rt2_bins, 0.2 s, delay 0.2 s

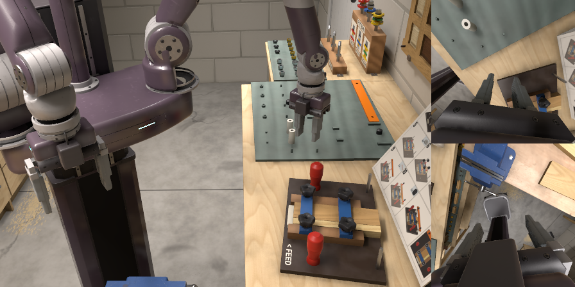R 321 -138 1162, 0 0 -100, 0 -100 0, 94. L 215 501 989, 1 1 -100, 96 29 1, 40. Base. Camera 957 -245 1630, -72 44 -54, 55 84 -4

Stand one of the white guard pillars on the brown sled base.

0 128 128 128 128 128 128 0 97 143 121 129 127 138 148 128 128 128
